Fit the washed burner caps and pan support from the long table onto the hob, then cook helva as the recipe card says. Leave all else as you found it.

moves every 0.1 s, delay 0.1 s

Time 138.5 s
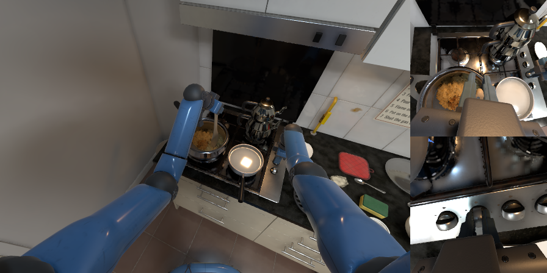C550 R597708382500600499542501591016e575620312 L517638407544573552577499436014e468626307 E500550

hold
hold
hold
hold
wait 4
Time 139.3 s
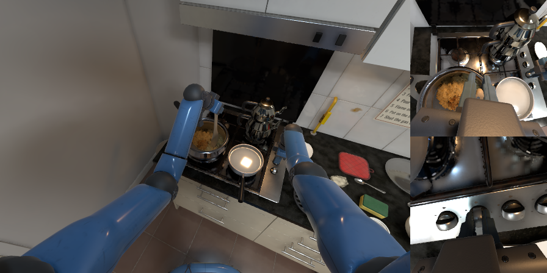C550 R597708382500600499542501591016e575620312 L517638407544573552577499436014e468626307 E500550

hold
hold
hold
hold
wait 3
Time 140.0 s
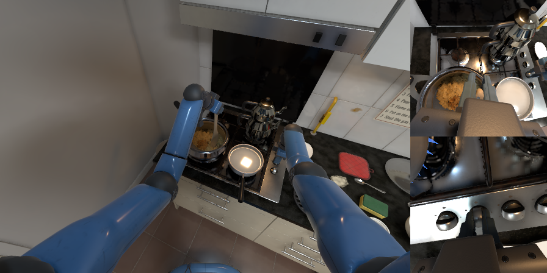C550 R597708382500600499542501591016e575620312 L517638407544573552577499436014e468626307 E500550

hold
hold
hold
hold
